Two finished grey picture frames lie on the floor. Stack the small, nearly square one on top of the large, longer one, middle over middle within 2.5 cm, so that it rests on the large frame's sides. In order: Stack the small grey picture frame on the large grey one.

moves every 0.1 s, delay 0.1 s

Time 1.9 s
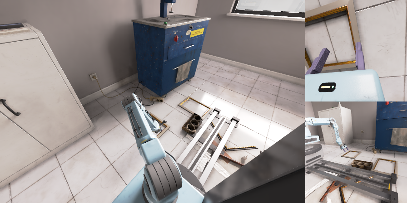C542 R519738415540582541572500431072e466622378

hold
hold
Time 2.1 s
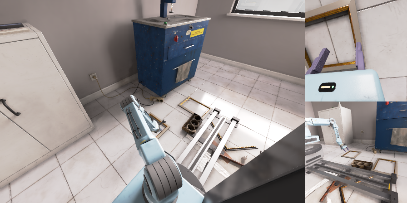C542 R518738415540582542573500431072e465623378

R501501500500500500482
R506509501
R512519502
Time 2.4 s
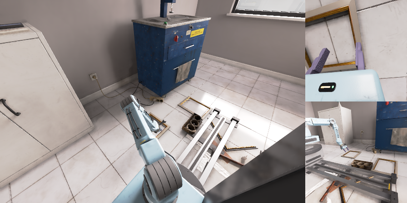C542 R519738416540582542572500431069e466624378

R516528502e518526506
R516532503501499500500
